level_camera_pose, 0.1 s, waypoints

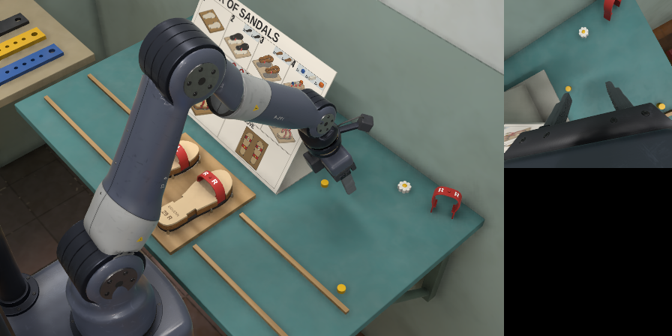R 176 1063 932, 32 93 18, 48 0 -88, 67. Base. Camera 1176, 0 75 67, 100 0 0
R544766483532593518548500412067 B500500500

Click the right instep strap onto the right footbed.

R559767482524595520565499424067 B500499500
